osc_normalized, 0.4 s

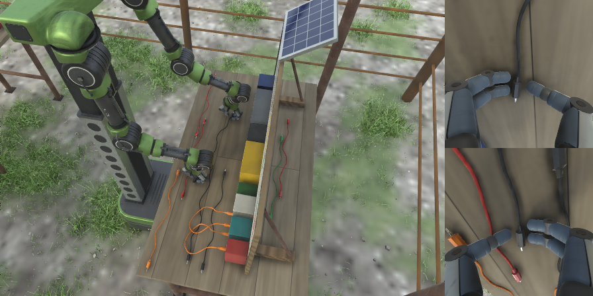R 360 -167 839, 3 0 -100, 97 -22 3, 22, tips 0 -19 127, 12 20 131, -12 20 130. L 460 265 839, 3 -1 -100, -98 22 -3, 23, tips 0 20 128, 12 -20 130, -12 -20 130. Base. Camera 636 -886 2248, -11 55 -83, 98 20 0

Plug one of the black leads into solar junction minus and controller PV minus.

[-0.002, 0.000, 0.001, 0.000, 0.000, 0.000, 0.81, 0.000, 0.056, -0.014, 0.000, -0.051, -0.001, 0.000, -0.049, -0.001, -0.002, 0.000, 0.001, 0.000, 0.000, 0.000, 0.80, 0.000, -0.045, -0.014, 0.000, 0.052, -0.001, 0.000, 0.048, 0.000, 0.000, 0.000, 0.000]
